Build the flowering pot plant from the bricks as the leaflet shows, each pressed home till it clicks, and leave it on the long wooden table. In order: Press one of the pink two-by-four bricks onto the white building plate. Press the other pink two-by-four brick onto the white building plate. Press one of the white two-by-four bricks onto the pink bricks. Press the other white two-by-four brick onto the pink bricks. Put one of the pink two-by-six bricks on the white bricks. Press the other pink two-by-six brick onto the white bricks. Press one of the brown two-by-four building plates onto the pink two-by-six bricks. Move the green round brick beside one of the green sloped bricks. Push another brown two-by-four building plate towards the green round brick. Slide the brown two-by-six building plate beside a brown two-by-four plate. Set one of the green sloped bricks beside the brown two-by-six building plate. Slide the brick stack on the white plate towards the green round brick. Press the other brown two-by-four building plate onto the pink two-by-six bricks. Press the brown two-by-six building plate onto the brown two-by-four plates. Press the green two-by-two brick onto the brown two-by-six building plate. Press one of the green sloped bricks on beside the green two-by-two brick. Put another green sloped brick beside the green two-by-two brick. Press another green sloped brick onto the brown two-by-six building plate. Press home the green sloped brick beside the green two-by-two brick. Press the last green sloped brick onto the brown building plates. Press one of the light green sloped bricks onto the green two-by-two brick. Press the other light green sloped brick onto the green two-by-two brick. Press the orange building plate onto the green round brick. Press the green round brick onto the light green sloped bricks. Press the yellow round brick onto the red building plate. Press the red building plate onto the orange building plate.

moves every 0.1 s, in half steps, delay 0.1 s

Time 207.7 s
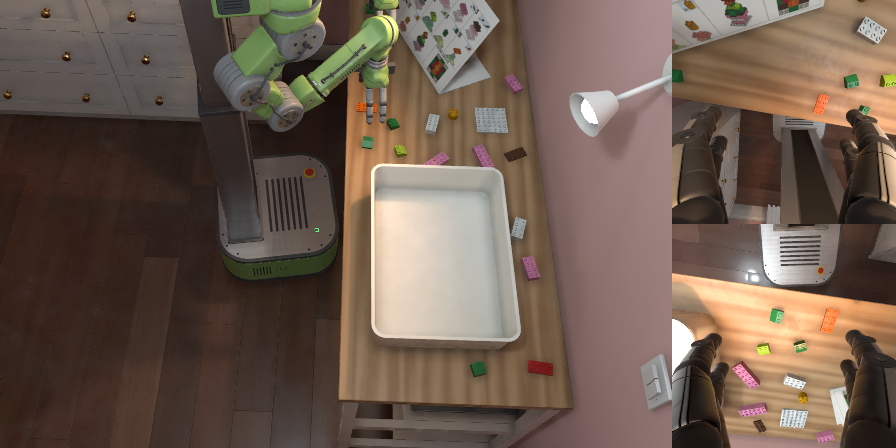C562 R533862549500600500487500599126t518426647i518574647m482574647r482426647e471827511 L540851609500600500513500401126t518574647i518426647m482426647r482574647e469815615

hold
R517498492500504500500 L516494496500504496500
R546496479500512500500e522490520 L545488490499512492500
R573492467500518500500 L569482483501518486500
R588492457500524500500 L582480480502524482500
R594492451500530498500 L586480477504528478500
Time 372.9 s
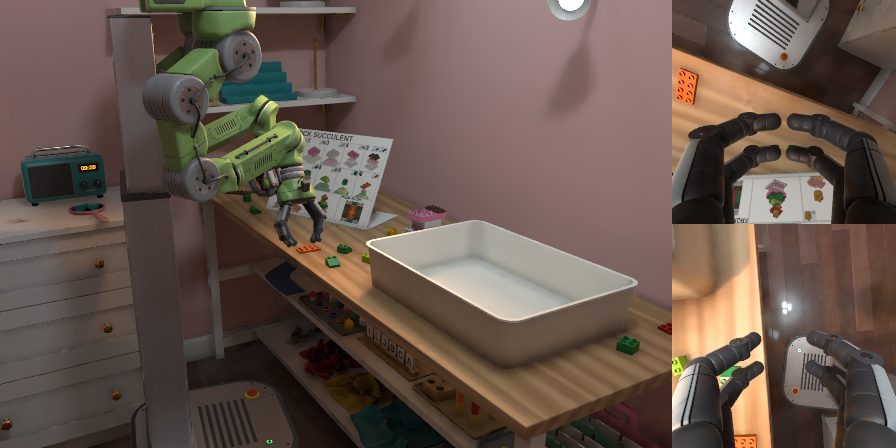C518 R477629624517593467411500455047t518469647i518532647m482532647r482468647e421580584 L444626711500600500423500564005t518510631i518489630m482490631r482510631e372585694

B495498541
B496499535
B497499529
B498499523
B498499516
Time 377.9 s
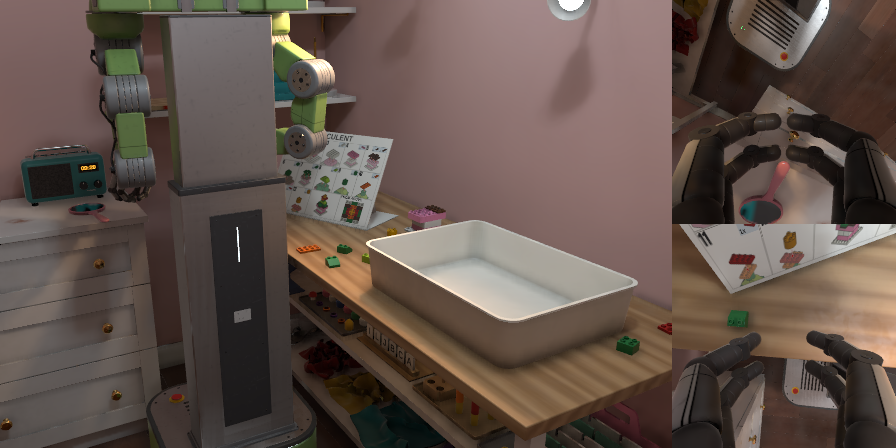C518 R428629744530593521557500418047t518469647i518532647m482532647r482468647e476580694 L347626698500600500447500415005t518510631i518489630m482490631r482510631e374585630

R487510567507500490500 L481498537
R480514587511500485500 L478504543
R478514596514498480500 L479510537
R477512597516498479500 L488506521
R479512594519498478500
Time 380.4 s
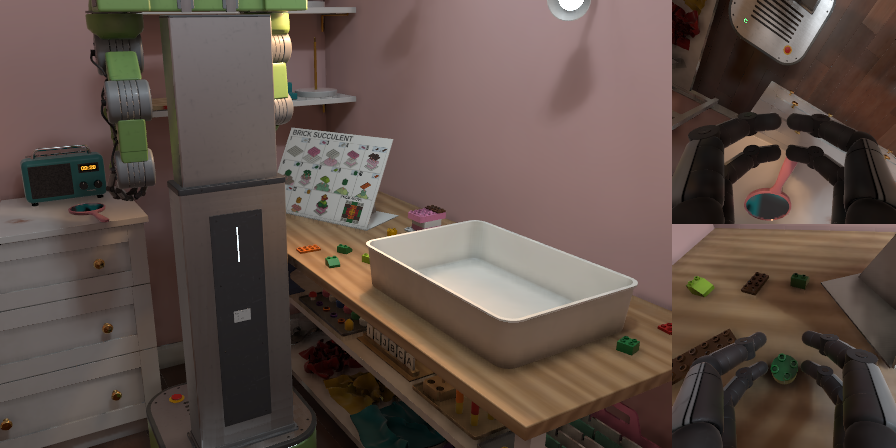C518 R417648809565559548559500419029t518478647i518523647m482523647r482477647e429592727 L343627707500600500447500415005t518510631i518489630m482490631r482510631e371588640

R500504500t500502500i500498500m500498500r500502500
Rt500504499i500494498m500493498r500507498
Rt500512496i500484494m500481493r500519493
Rt500519492i500474488m500470487r500529487
Rt500512494i500482492m500474489r500525489
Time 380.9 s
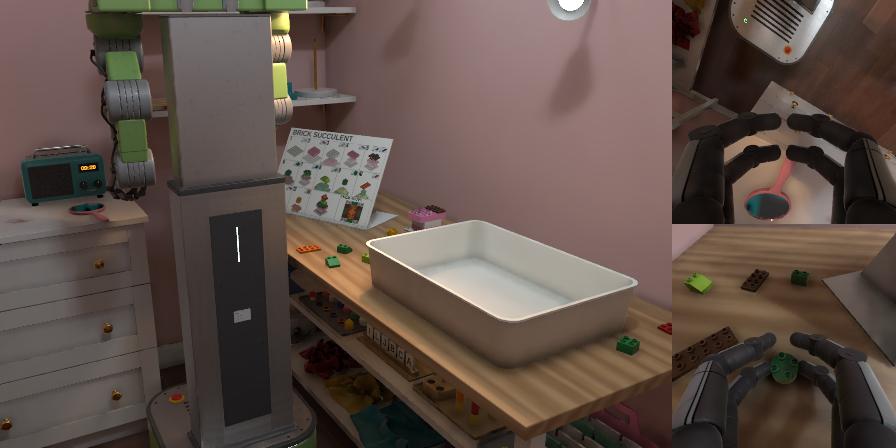C518 R416649809565559548559500419000t518492642i518505641m482521646r482479646e429592727 L343627707500600500447500415005t518510631i518489630m482490631r482510631e371588640

Rt500489504i500514506m500497501r500502501
hold
Rr500503501
R503498499m500495500
R503496499m500494499r500505499
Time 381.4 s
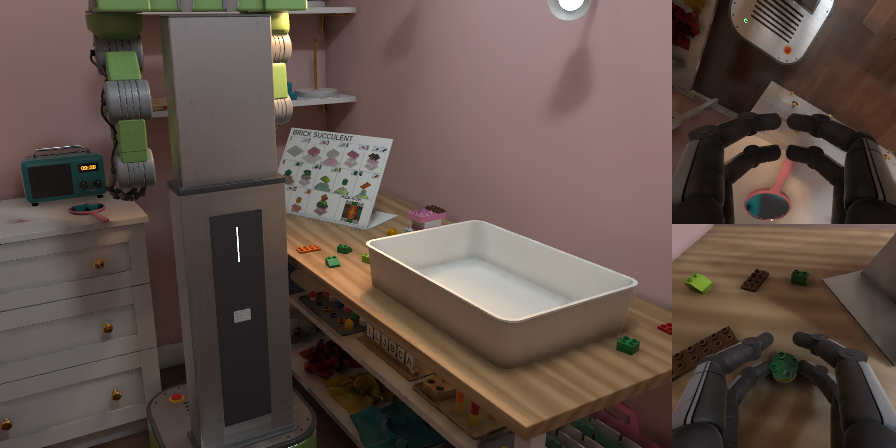C518 R416649809565559548559500419020t518482646i518518646m482522648r482478648e429592727 L343627707500600500447500415005t518510631i518489630m482490631r482510631e371588640

R503486499r500506498
R501466498m500493498r500507498
R503460488r500507498
R511472467m500492497r500508498
R515486448
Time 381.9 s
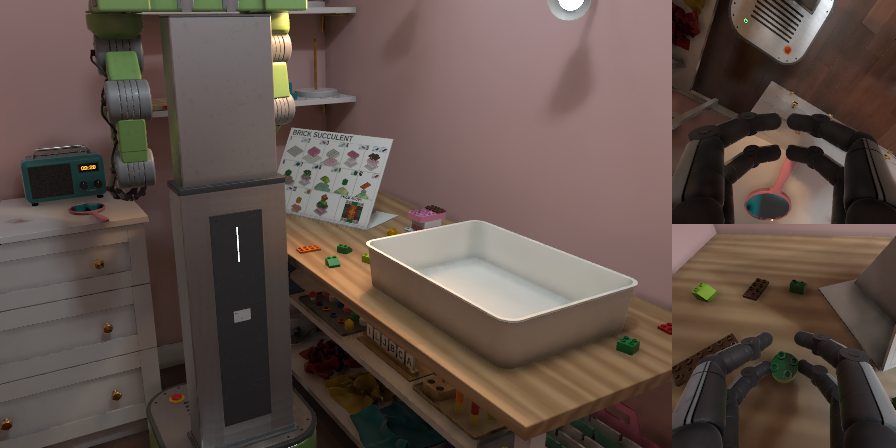C518 R417642806565559548559500420022t518481646i518519646m482522648r482478648e432591724 L343627707500600500447500415005t518510631i518489630m482490631r482510631e371588640

R518494436r500509497
R521498426m500491496
R524500419r500510497
R524500414
R525500412m500490497r500510497
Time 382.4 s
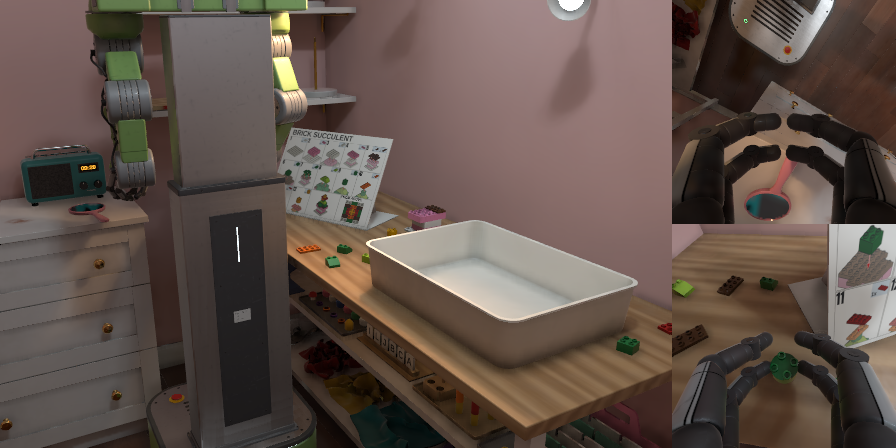C518 R422641788564559548560500420022t518481646i518519646m482522647r482478647e442592714 L343627707500600500447500415005t518510631i518489630m482490631r482510631e371588640

R525502412m500489497r500511496
R527502413
R525500417m500488497r500512496
R522502422
R520506432m500487496r500512496
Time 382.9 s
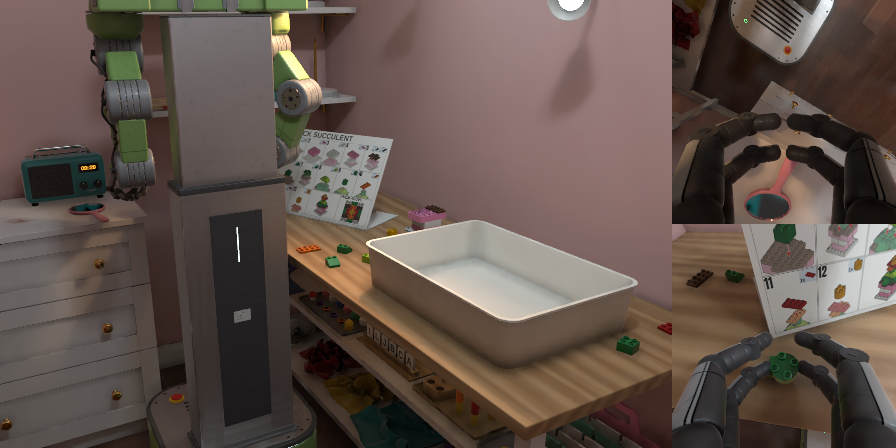C518 R428641765564559549560501420022t518481646i518519646m482522647r482479647e456590706 L343627707500600500447500415005t518510631i518489630m482490631r482510631e371588640

R517514444r500513496
R511524461m500486496
R505534480
R501532494m500485496r500514496
R500522500500502500500
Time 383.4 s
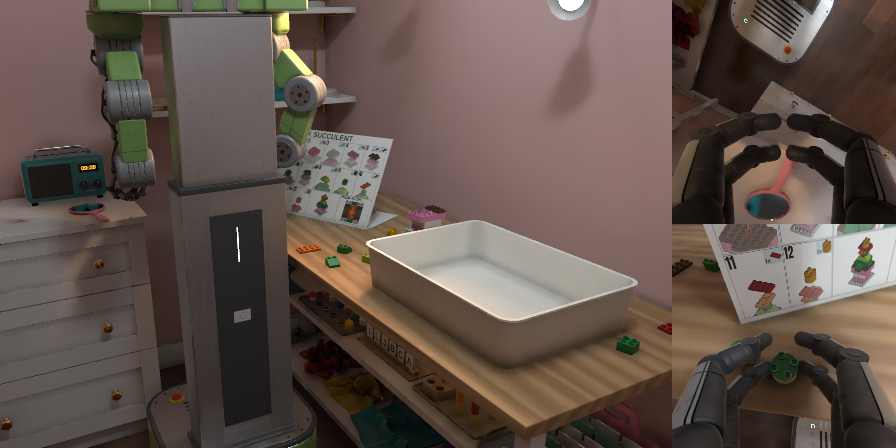C518 R431647754565559548559500420022t518481646i518519646m482521647r482479647e462589705 L343627707500600500447500415005t518510631i518489630m482490631r482510631e371588640

R500510500t500493500i500507500m500492496r500507496
Rt500488500i500512500m500499497r500501497
Rt500489500i500512500m500502497r500498497
Rm500503498r500497498
Rm500504500r500496500
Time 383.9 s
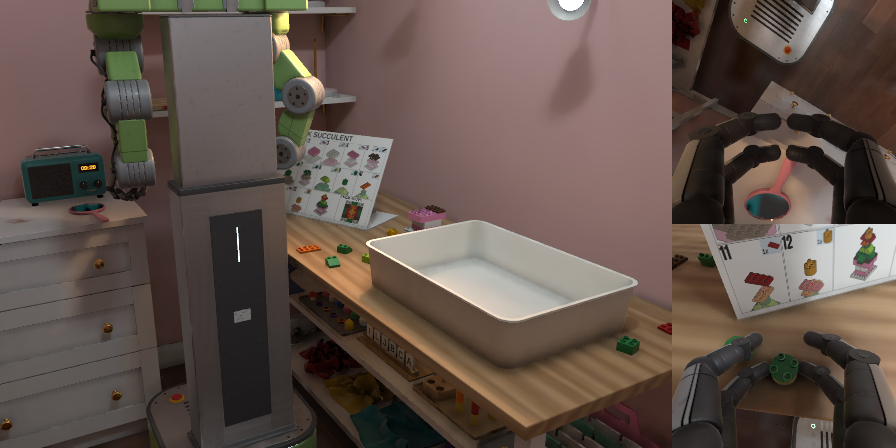C518 R431649754565559548559500419044t518470646i518530647m482523645r482477645e461590706 L343627707500600500447500415005t518510631i518489630m482490631r482510631e371588640

Rt500499500i500501500m500506501r500494501
Rm500507502r500493502
Rm500506502
hold
hold
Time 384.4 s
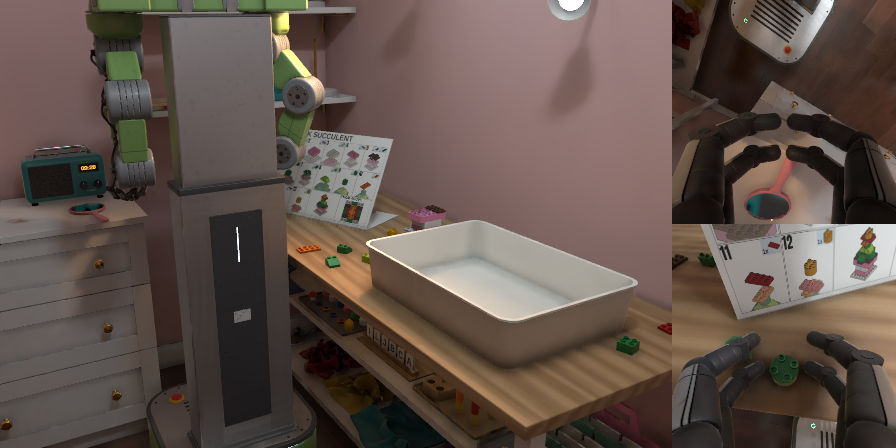C518 R431649755565559548559500419048t518468646i518532647m482531647r482469646e461590706 L343627707500600500447500415005t518510631i518489630m482490631r482510631e371588640

hold
R500498500
R500494500
R500488500
R500480500
R501474498
R501472498
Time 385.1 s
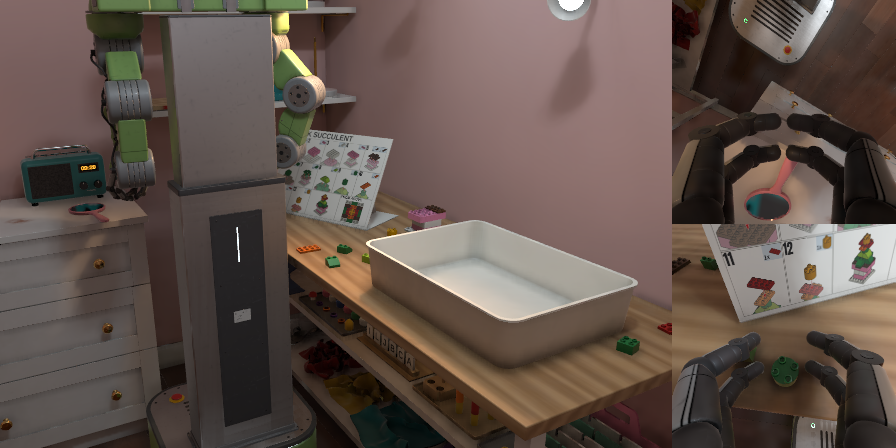C518 R431646755565559548559500419048t518468646i518532647m482532647r482469646e462589706 L343627707500600500447500415005t518510631i518489630m482490631r482510631e371588640

R500472500
R500478500
hold
R500498500
hold
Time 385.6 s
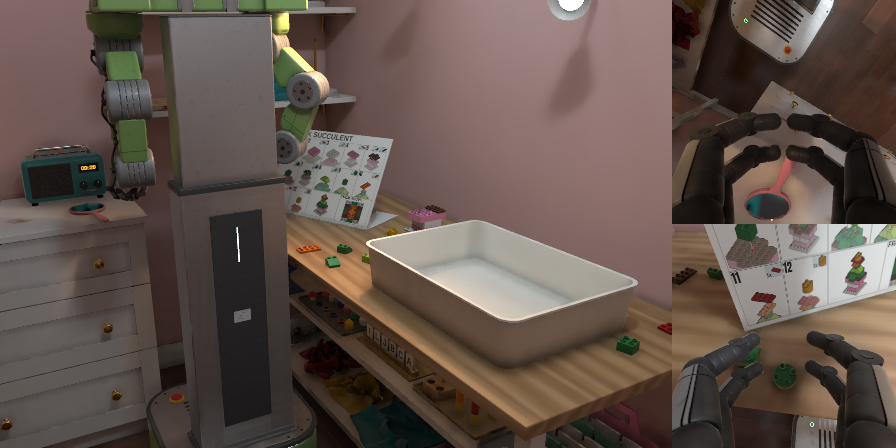C518 R431641754565559548559500419048t518468646i518532647m482532647r482469646e462586705 L343627707500600500447500415005t518510631i518489630m482490631r482510631e371588640

hold
R488498530t500505500i500494500m500494500r500505500
R475496563500498500500t500511500i500489500m500489500r500511500
R467494591500496500500t500511500i500488500m500488500r500511500
R468492604500494500500t500511500i500488500m500488500r500511500
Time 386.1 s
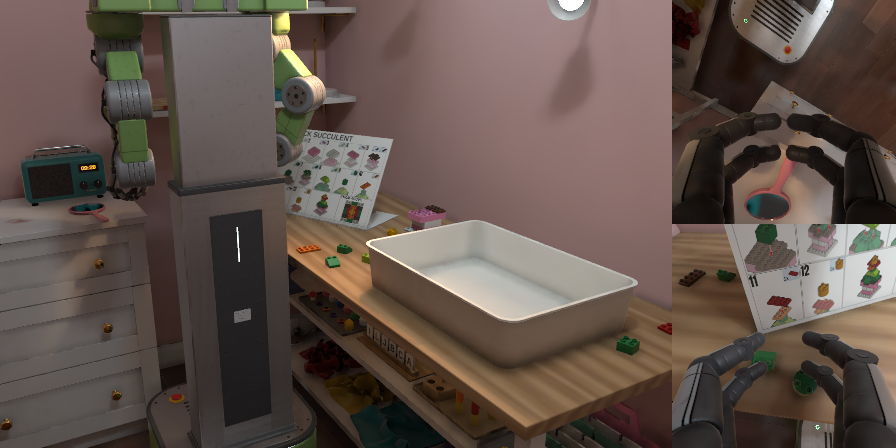C518 R427640766565559548560500420029t518478646i518523647m482523647r482477646e455589706 L343627707500600500447500415005t518510631i518489630m482490631r482510631e371588640

R473492611500494500500t500511500i500488500m500487500r500511500
R482492615502492501500t500503500i500498499m500498499r500503500
R497492617501492503500t500507497i500488495m500488495r500511496
R508492616501492503500t500502500i500498500m500497500r500502500
R519492612502492501500t500503501i500498501r500503501
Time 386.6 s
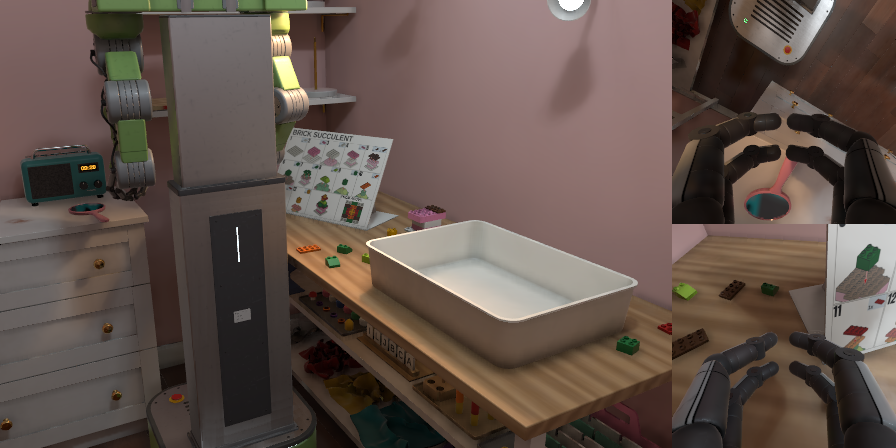C518 R424639794563559550563499422007t518488645i518511644m482510644r482488645e444592713 L343627707500600500447500415005t518510631i518489630m482490631r482510631e371588639

R528492612502492501500i500500502m500501502r500500502
R538492608502492501500t500505498i500492497m500491497r500508497
R546494607502492501500t500515493i500478490m500478489r500522490
R549496604502492501500t500502499i500498499m500498499r500502499
R550498602502492501500t500500501i500501501m500499500r500501500
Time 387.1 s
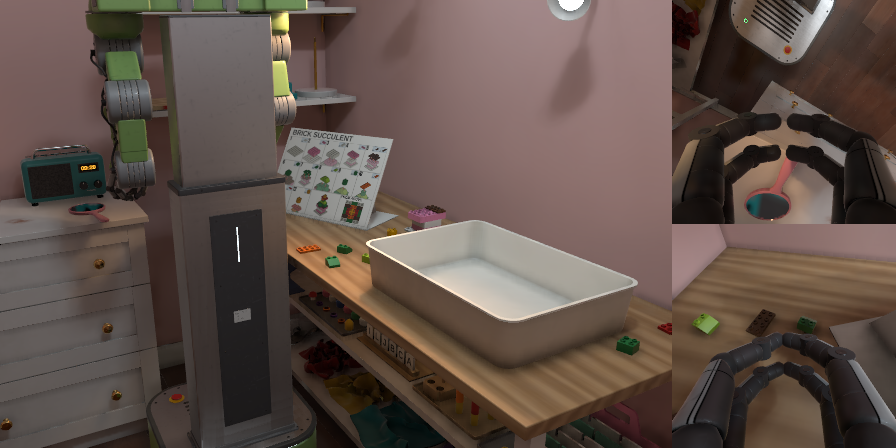C518 R433637824561559553567499425000t518493645i518505644m482505644r482494644e438592725 L343627707500600500447500415005t518510631i518489630m482490631r482510631e371588639

R550504598502492501500t500497502i500506503m500505502r500496502
R547508590i500504502
R535516567502496501500
R522520543
R511514518
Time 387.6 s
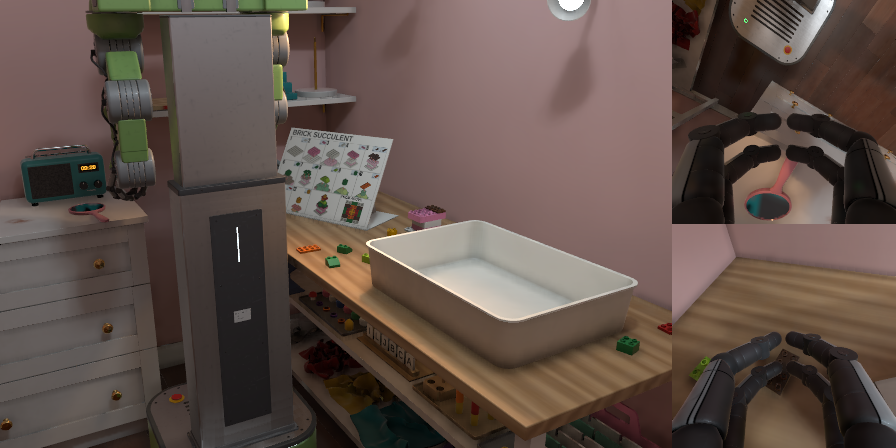C518 R445641847559559556569499428004t518490647i518510646m482510646r482490646e436589742 L343627707500600500447500415005t518510631i518489630m482490631r482510631e371588639

hold
hold
hold
hold
hold
R498514499
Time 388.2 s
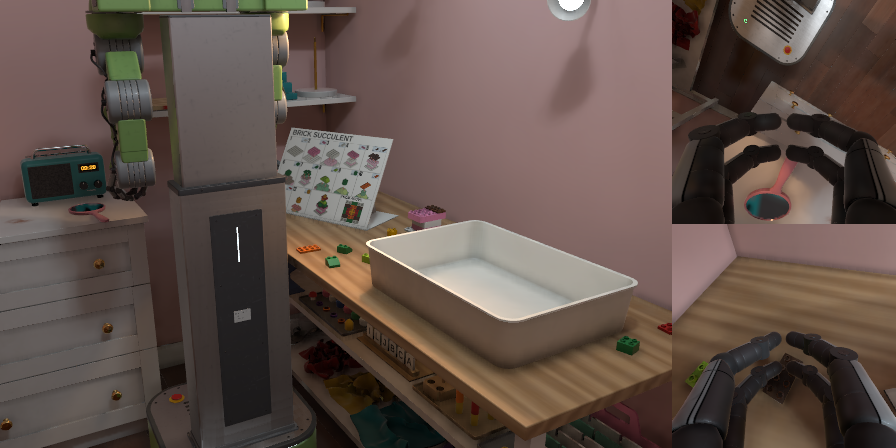C518 R445641848558559556570499428004t518490647i518510646m482510646r482490646e436589742 L343627707500600500447500415005t518510631i518489630m482490631r482510631e371588639

R499526497501500503500
R499524497
R501516498
R499514497
R499514497
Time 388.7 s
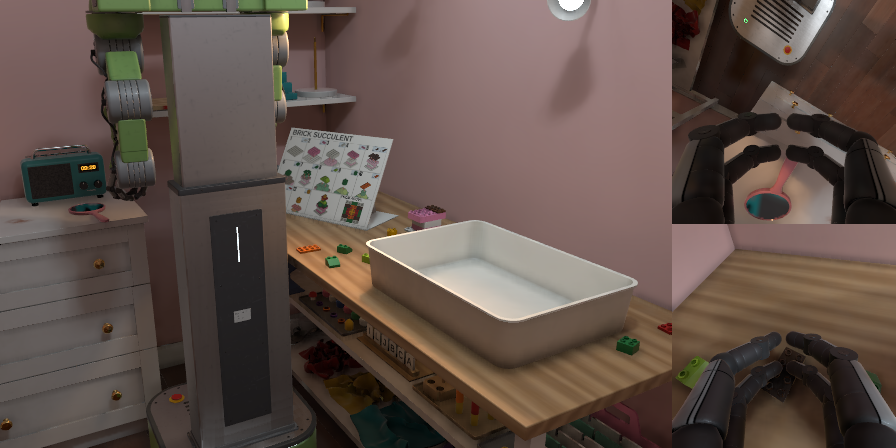C518 R445647848558559556570500428004t518490647i518510646m482510646r482490646e436589743 L343627707500600500447500415005t518510631i518489630m482490631r482510631e371588639

R496514485
R491514472
R486512463
R482512457m500502502
R482512452r500499501
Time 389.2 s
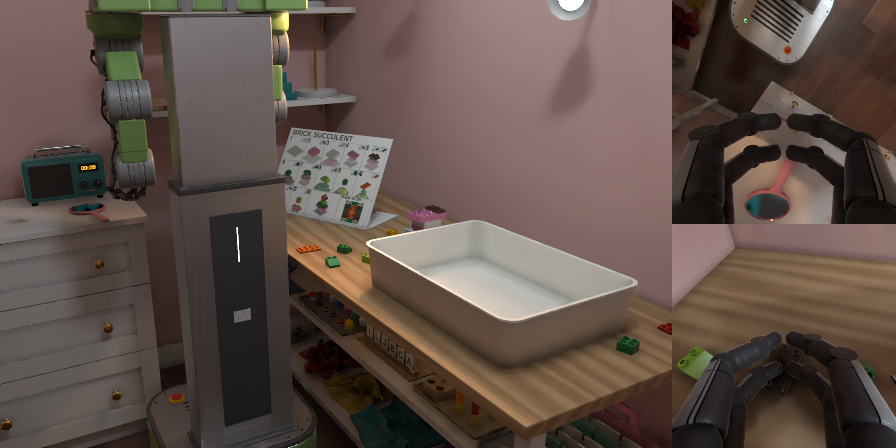C518 R443647844558558557570501429004t518490647i518510646m482509646r482491646e436591740 L343627707500600500447500415005t518510631i518489630m482490631r482510631e371588640

R480512447
R479510444m500502501
R478510442
R476504443r500499501
R477504441m500500499
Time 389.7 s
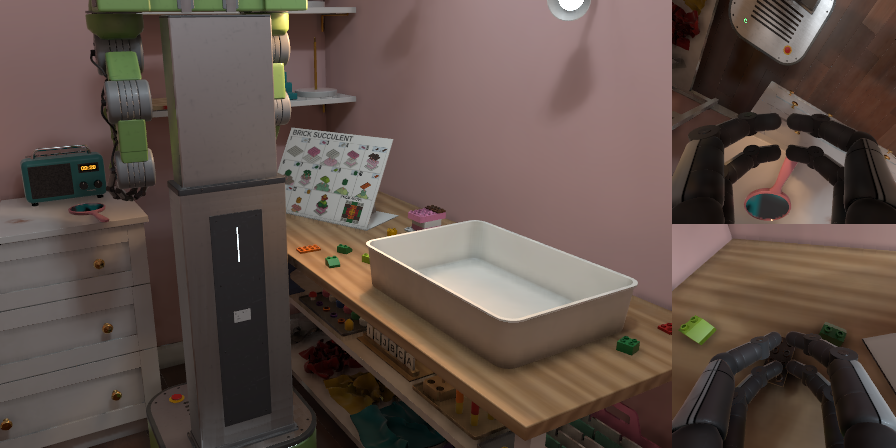C518 R436648830557559557570501429004t518490647i518510646m482510647r482490646e438594728 L343627707500600500447500415005t518510631i518489630m482490631r482510631e371588640

R476504438
R474506437
R474506437
R474506437
R476506438
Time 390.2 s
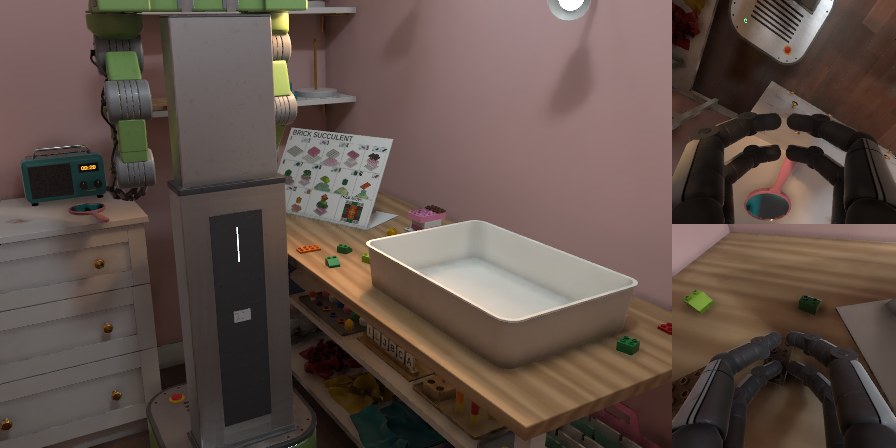C518 R429648816557559557570501429004t518490647i518510646m482510646r482490647e440595720 L343627707500600500447500415005t518510631i518489630m482490631r482510631e371588640

R477504441
R476504443
R477506445
R479506446
R480504449
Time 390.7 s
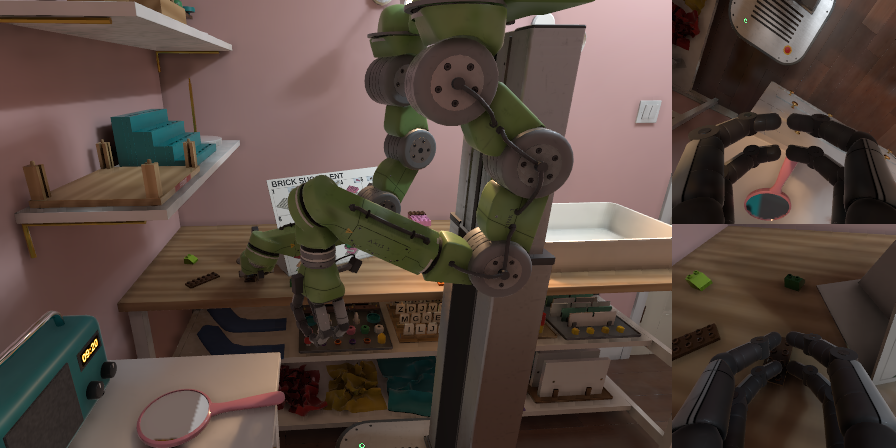C519 R435627516472559576594501533004t518490647i518510646m482510646r482490647e522574498 L486606404500600500554500416005t518510631i518489630m482490631r482510631e559567401

R534504464
R532504468
R528504472r500500499
R524504476
R516504486
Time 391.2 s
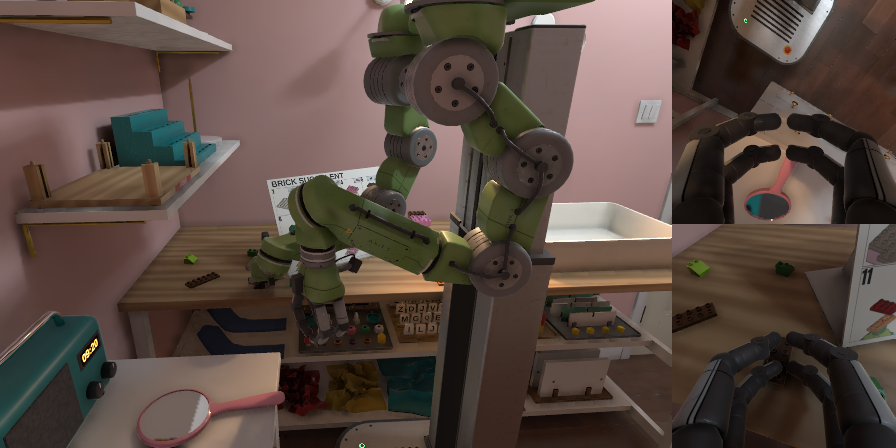C519 R443627507473559576594501533004t518490647i518510646m482510646r482490647e525574498 L486606404500600500554500416005t518510631i518489630m482490631r482510631e559567401

R506502496
R502492500r500500501
R502480500
R502472500
R502470500
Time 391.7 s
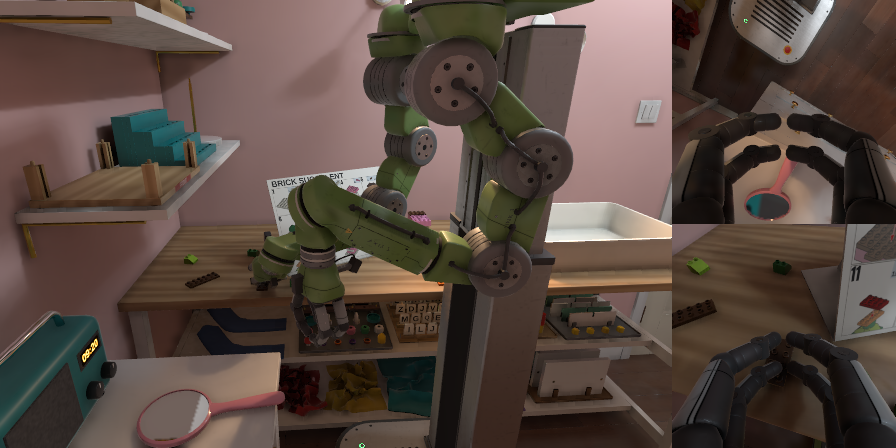C519 R445626505473559576594501533004t518490647i518510646m482510646r482490647e525574498 L486606404500600500554500416005t518510631i518489630m482490631r482510631e559567401

R502468500
R500468500
R500478500
hold
hold
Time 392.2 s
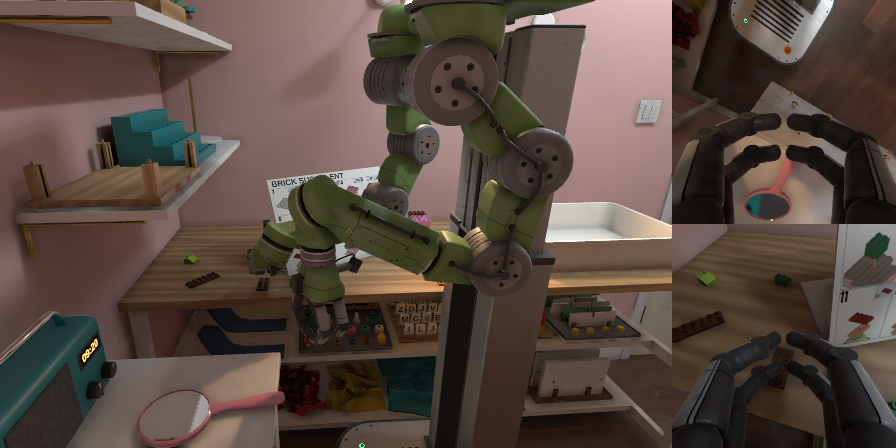C519 R445618505473559576594501533004t518490647i518510646m482510646r482490647e526572499 L486606404500600500554500416005t518510631i518489630m482490631r482510631e559567401

hold
R472498514502502500500
R440500527
R414508533500502498500
R398516531
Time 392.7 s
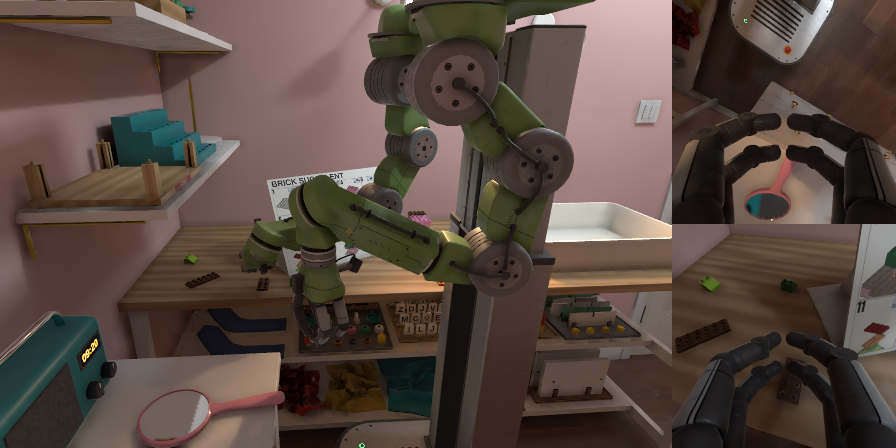C519 R437618508475559577595500532004t518490647i518510646m482510646r482490647e522572497 L487606404500600500554500416005t518510631i518489630m482490631r482510631e559567401

R388514523
R386508515500500502500
R388502511
R394498511
R416498509
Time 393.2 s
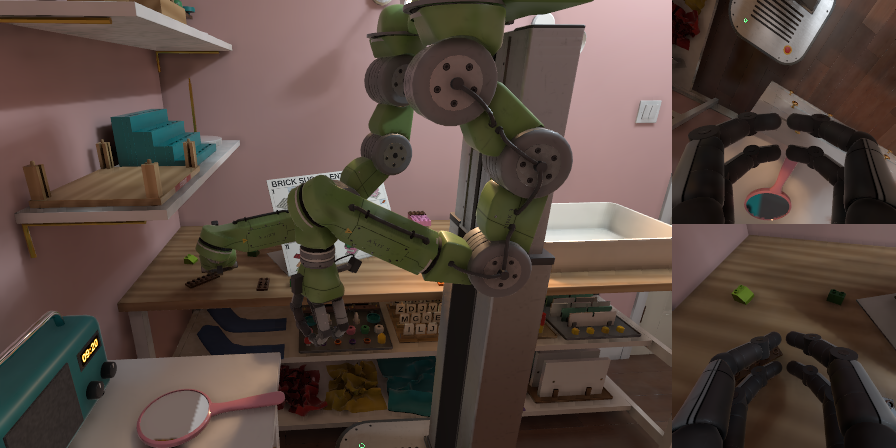C519 R405621514477558578595499530004t518490647i518510646m482510646r482490647e491566488 L486606404500600500554500416005t518510631i518489630m482490631r482510631e559567401

R442498507
R470498504
hold
hold
R502498500
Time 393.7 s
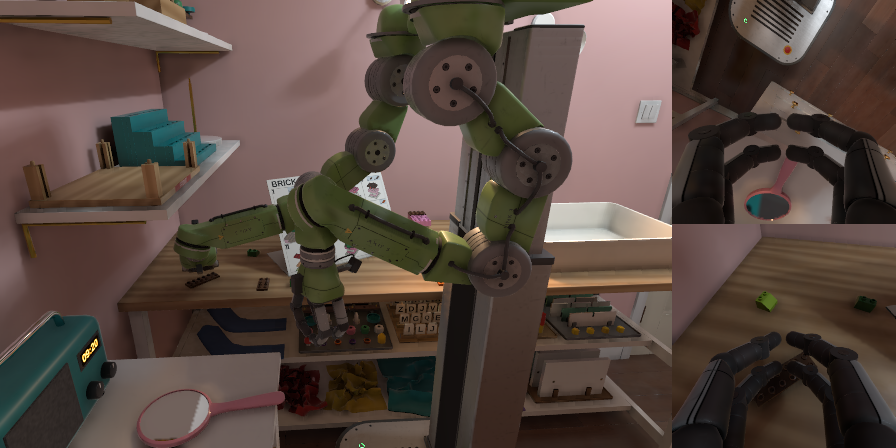C519 R397621515476558577595499530004t518490647i518510646m482510646r482490647e483562487 L486606404500600500554500416005t518510631i518489630m482490631r482510631e560567401

R500500500
R500512500498498500500
R502522500498498502500
R504524500
R502518498
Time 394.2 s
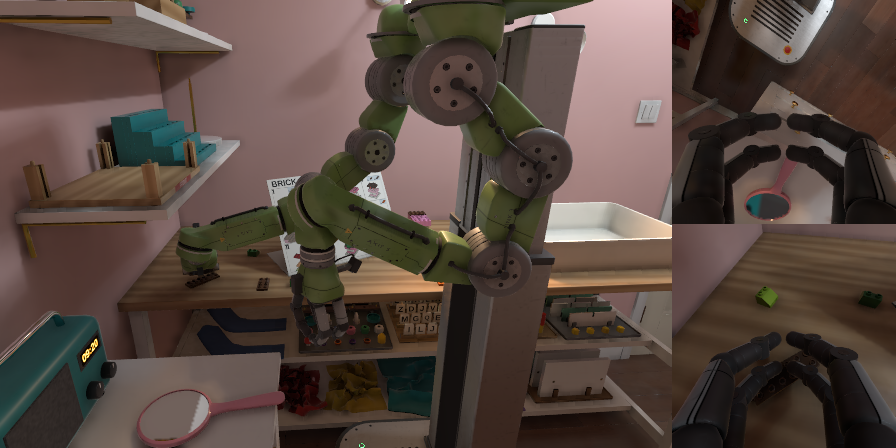C519 R397625515475559577595500531004t518490647i518510646m482510646r482490647e483563487 L486606404500600500554500416005t518510631i518489630m482490631r482510631e560567401

R502514500
R504514500
R516512504
R530512508
R542512512
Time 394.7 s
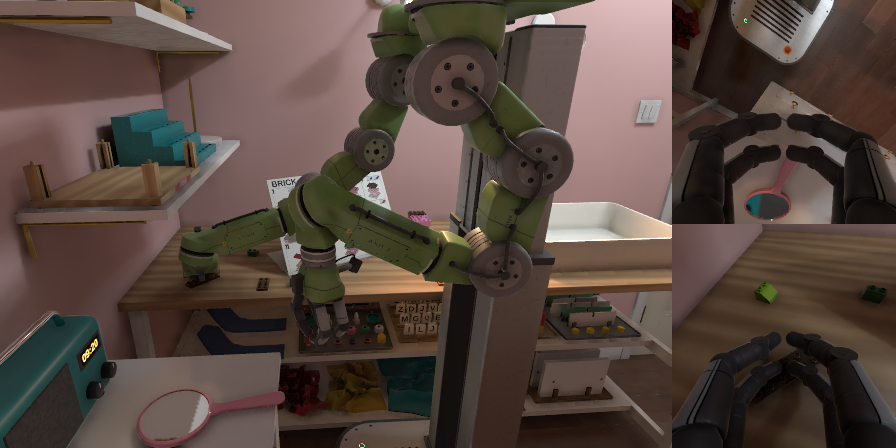C519 R397626515473558577595502532004t518490647i518510646m482510646r482488647e483563487 L486606404500600500554500416005t518510631i518489630m482490631r482510631e560567401

R550512514500500496500
R552504514m500501501
R556504515
R558504515m500501501r500502499
R558504515
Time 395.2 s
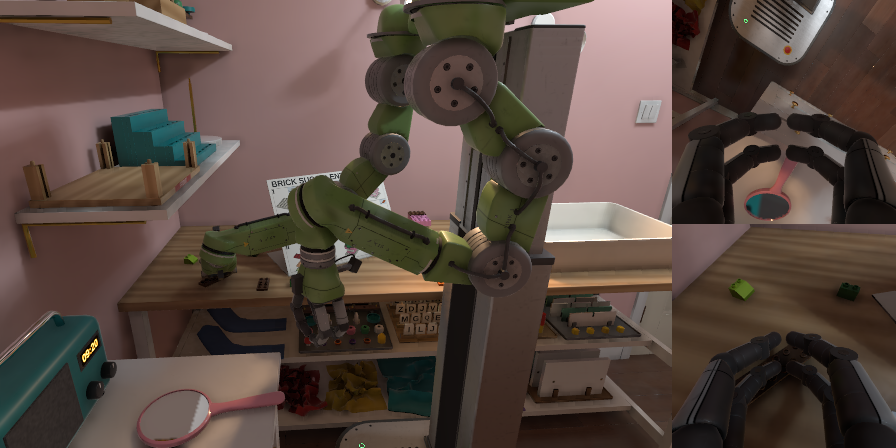C519 R410627518474559576595501532004t518490647i518510646m482509646r482489647e496569491 L486606404500600500554500416005t518510631i518489630m482490631r482510631e560567401

R558504515
R560504515
R558504515m500502501
R556504515
R552504514
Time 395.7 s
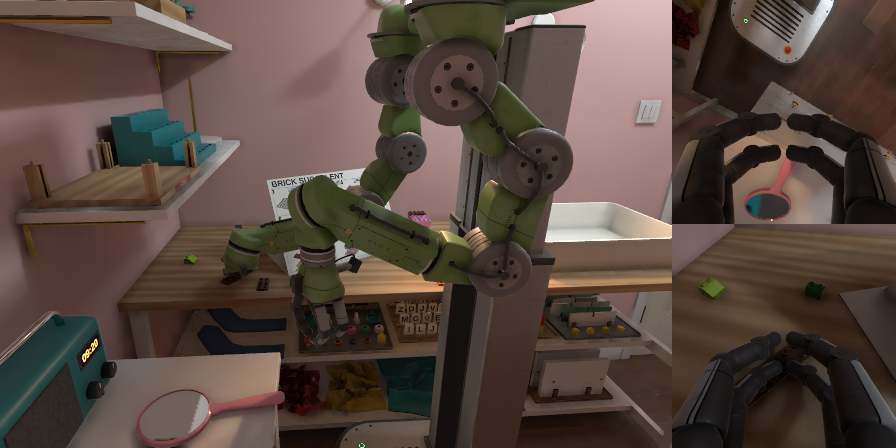C519 R424627521473559576595501532004t518490647i518510646m482509646r482490646e511573495 L486606404500600500554500416005t518510631i518489630m482490631r482510631e559567401

R546504512
R540504512
R534504510m500503501r500502500
R522504506
R510502504
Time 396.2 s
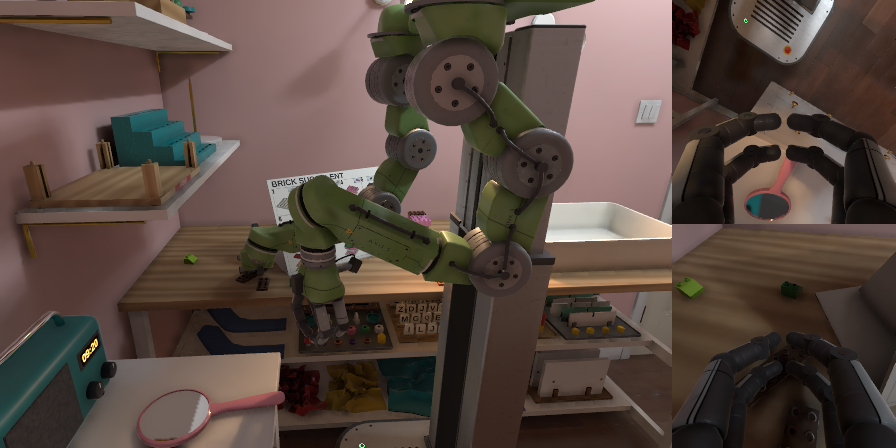C519 R434627523474559576595501532004t518490647i518510646m482509646r482490646e522575498 L486606404500600500554500416005t518510631i518489630m482490631r482510631e559567401

R506494502m500503501
R504482502r500501500
R500472502m500501500
R500468502m500499500r500499500
R502466500
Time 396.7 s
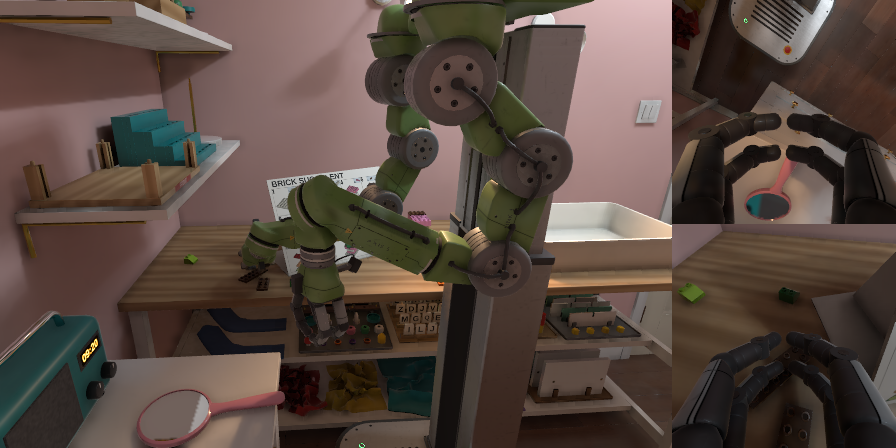C519 R435623524474559576595500532004t518490647i518510646m482512647r482491646e524574499 L486606404500600500554500416005t518510631i518489630m482490631r482510631e559567401

R502466500
R502480500m500499499r500499500
R500492500
hold
hold
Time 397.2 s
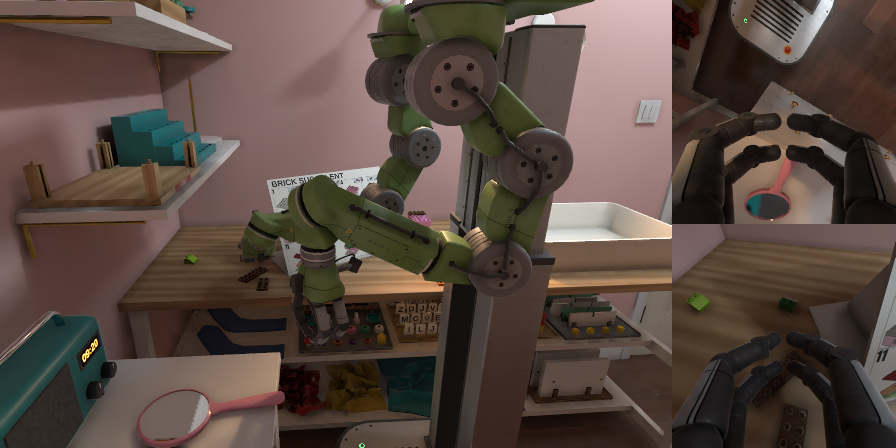C519 R435618524474559576595500532004t518490647i518510646m482510646r482490646e524573499 L486606404500600500554500416005t518510631i518489630m482490631r482510631e559567401

R472500512498494500500t500497500i500503500m500503500r500497500
R442500527498486498500t500496500i500504500m500504500r500496500
R426500533496480498500
R418498535494476498500
R416498537494474498500
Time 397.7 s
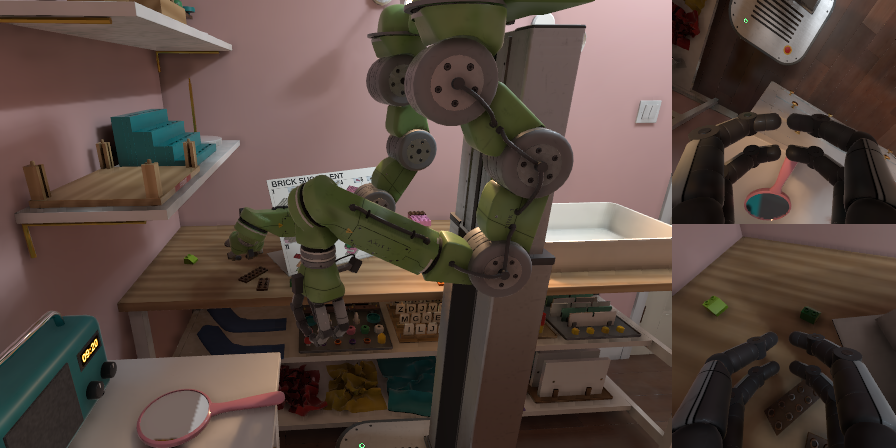C519 R420618530466562571590499543011t518486647i518514646m482514646r482486646e517573499 L486606404500600500554500416005t518510631i518489630m482490631r482510631e559567401

R420498537496470500500
R422498535498468500500
R424498533498470502500
R422498533500470502500
R422500535500468504500
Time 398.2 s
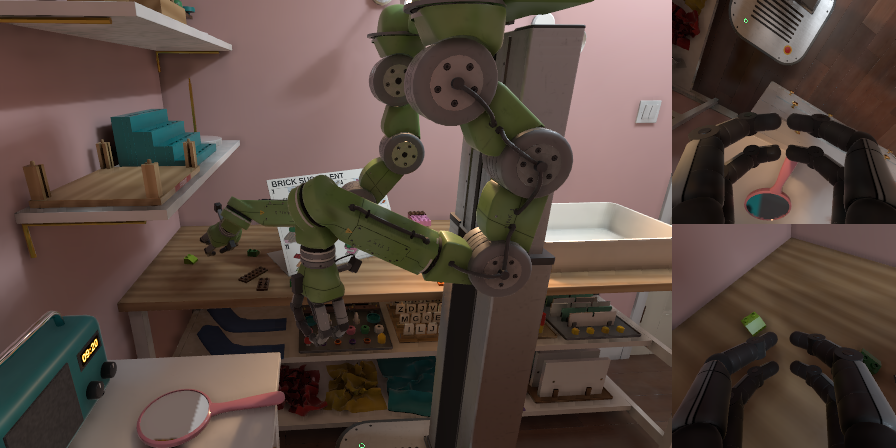C519 R400618539451563560578500563012t518486647i518514646m482514646r482486646e508572500 L486606404500600500554500416005t518510631i518489630m482490631r482510631e559567401

R422502537502470504500
R420504537502472504500
R418506535502472506500
R422512533502476506500
R440520527502484504500
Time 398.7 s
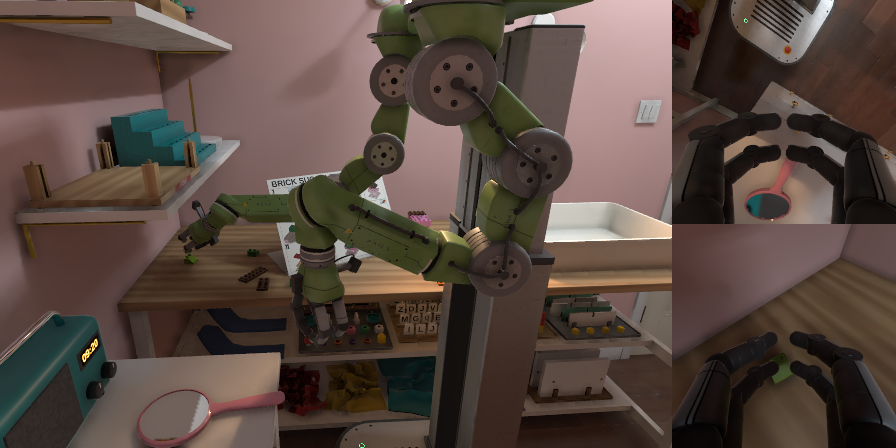C519 R377620548436560547559500581012t518486647i518514646m482514646r482486646e494568506 L486606404500600500554500416005t518510631i518489630m482490631r482510631e559567401

R458522518502490504500
R480516508500494502500
hold
hold
hold
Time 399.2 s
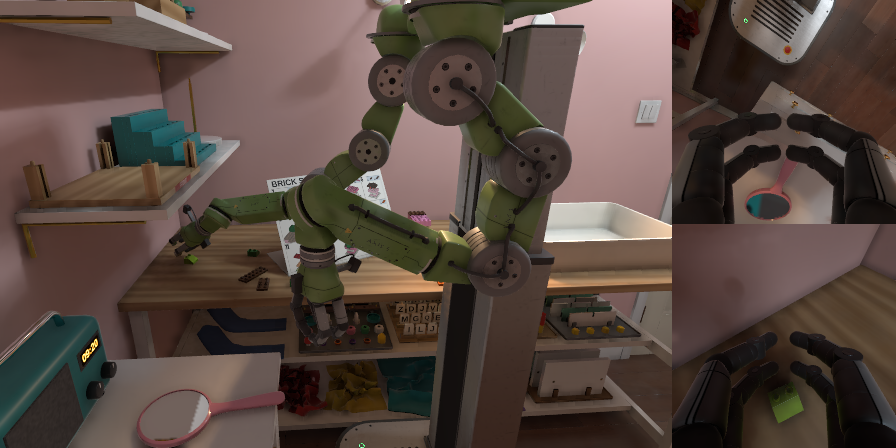C519 R369624551432559544554500584012t518486647i518514646m482514646r482486646e485565510 L486606404500600500554500416005t518510631i518489630m482490631r482510631e560567401

hold
hold
R502512498
R502522498
R502522498502498500500
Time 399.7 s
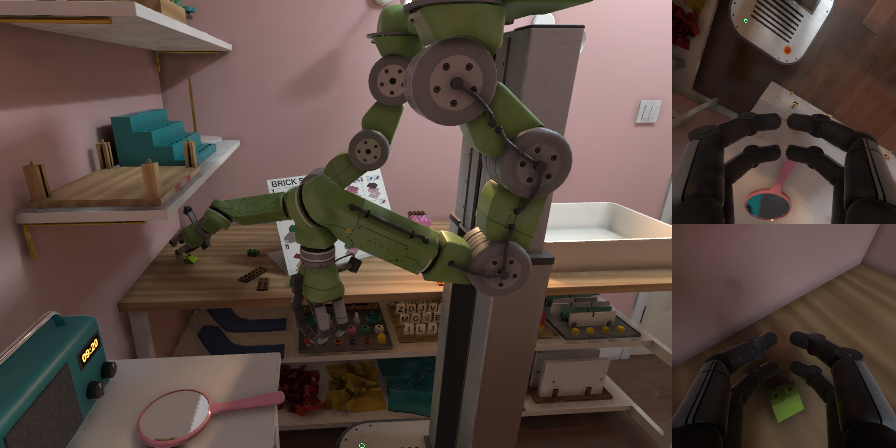C519 R369626551432559543554500584012t518486647i518514646m482514646r482486646e484565510 L486606404500600500554500416005t518510631i518489630m482490631r482510631e560567401

R502516500
R506510498
R510506494
R518502484
R528502476
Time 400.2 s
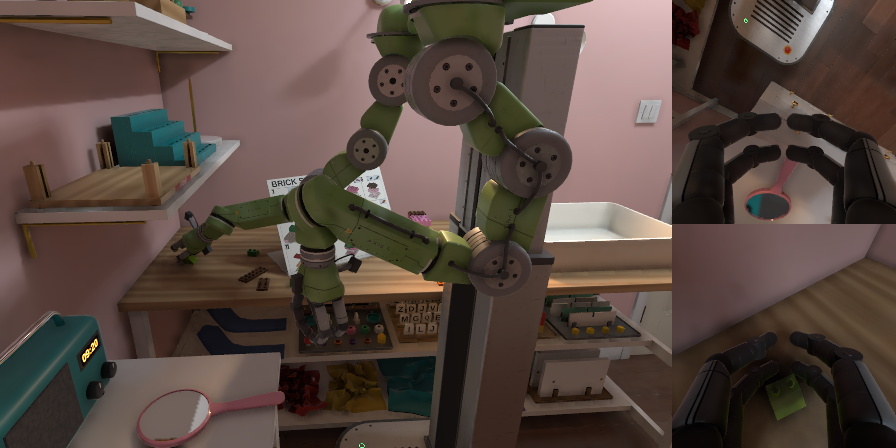C519 R370629550431558543553499585012t518486647i518514646m482514646r482486646e484565510 L486606404500600500554500416005t518510631i518489630m482490631r482510631e560567401

R536502472
R538502468
R542502464
R546502462m500500501r500499501
R548502460
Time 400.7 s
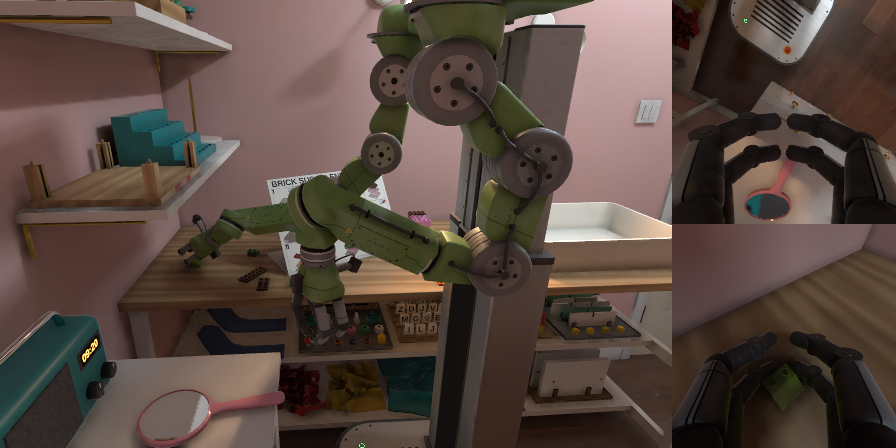C519 R380629542431558543553500585012t518486647i518514646m482514646r482486646e495570506 L486606404500600500554500416005t518510631i518489630m482490631r482510631e560567401

R548502458
R548504458
R550504458
R550504460
R546504462
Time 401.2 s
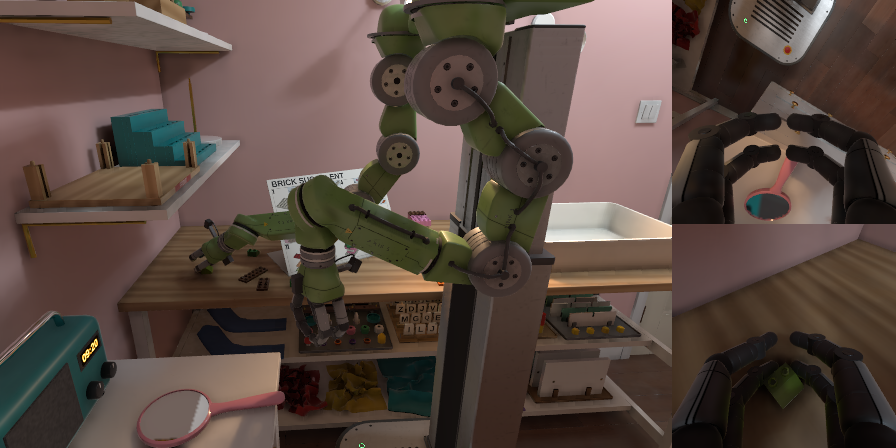C519 R392629531431558543553499585012t518486647i518514646m482514647r482486647e508574502 L486606404500600500554500416005t518510631i518489630m482490631r482510631e559567401

R542504464m500500499
R540504468
R536504470r500499500
R530504476
R518504486
